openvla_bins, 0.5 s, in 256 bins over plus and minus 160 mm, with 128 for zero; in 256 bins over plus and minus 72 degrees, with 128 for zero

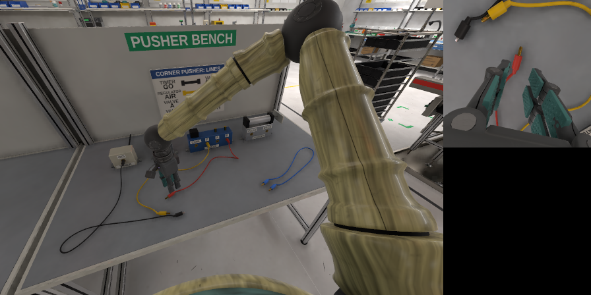R -206 148 685, -1 78 63, -71 -45 54, 31. Base. Camera 1427, 0 -78 -63

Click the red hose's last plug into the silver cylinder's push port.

132 152 145 128 133 132 71 128 128 128
